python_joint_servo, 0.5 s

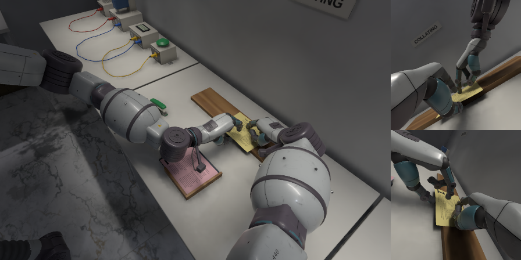R joints 73 32 -64 59 102 -46 -58, 866 -158 795, 9 16 -98, 48 86 18, 0, tips 44 96 117, 40 137 150, 8 50 80. L joints 69 20 -87 87 -29 -68 98, 804 -82 827, 66 -1 -75, -75 2 -66, 17, tips 21 -32 153, 23 -84 155, 9 -54 93. Torso joints 512. Base. Camera 366 -424 1453, 41 53 -75, 79 -61 0
right.servo_j([1.274, 0.559, -1.116, 1.022, 1.776, -0.806, -1.010])
right.gripper.move(0.000)
right.move_thumb(0.044, 0.096, 0.117)
right.move_index(0.040, 0.137, 0.150)
right.move_middle(0.008, 0.050, 0.080)
left.servo_j([1.205, 0.344, -1.525, 1.525, -0.502, -1.182, 1.707])
left.gripper.move(0.017)
left.move_thumb(0.021, -0.032, 0.153)
left.move_index(0.023, -0.084, 0.155)
left.move_middle(0.009, -0.054, 0.093)
torso.move(0.512)
base.move(0.000, 0.000, 0.000)

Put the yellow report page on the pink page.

right.servo_j([1.277, 0.557, -1.120, 1.020, 1.771, -0.807, -1.005])
right.move_index(0.040, 0.135, 0.150)
right.move_middle(0.008, 0.049, 0.081)
left.servo_j([1.208, 0.339, -1.547, 1.504, -0.677, -1.209, 1.797])
left.move_thumb(0.021, -0.032, 0.154)
left.move_index(0.022, -0.084, 0.155)
